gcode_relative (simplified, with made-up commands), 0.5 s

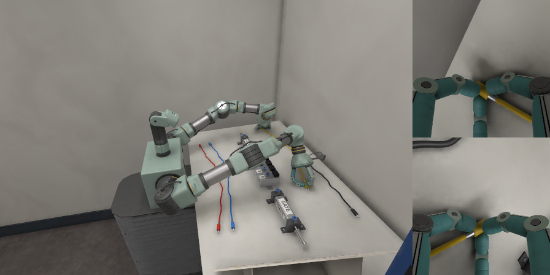R 649 -188 9, 5 -61 -79, -83 -47 31, 12, tips 0 -16 132, 9 5 130, -13 9 132. L 645 420 8, 0 61 -79, 86 -40 -31, 11, tips 0 15 131, 9 -5 130, -13 -9 133. Base. Camera 166 -866 718, 7 87 -49, 99 -13 -9

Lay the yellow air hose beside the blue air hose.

T1 G91 G1 X0.1 Y12.1 Z26.0 A0.0 B0.0 C0.0 S0.0
T1 M100 (thumb) 0.0 1.7 0.0
T1 M100 (index) 0.1 0.5 1.5
T1 M100 (middle) 0.9 -1.0 -0.8
T2 G91 G1 X-0.1 Y-12.0 Z26.0 A0.0 B0.0 C0.0 S0.0
T2 M100 (thumb) 0.0 -0.7 -0.7
T2 M100 (index) 1.5 0.5 2.2
T2 M100 (middle) 1.2 0.8 -0.7
